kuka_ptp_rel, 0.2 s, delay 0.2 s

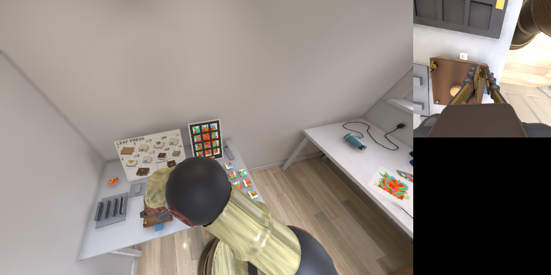R joints -58 7 45 101 0 27 126, 272 390 64, 0 0 -100, -92 -39 0, 13. Torso joints 253. Base. Camera 54 193 924, 68 -4 -73, -6 -100 0

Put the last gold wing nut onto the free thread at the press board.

PTP_REL {A1 1.08, A2 -1.07, A3 -0.26, A4 0.75, A5 0.88, A6 0.23, A7 -1.90}
GRIP(24.6)
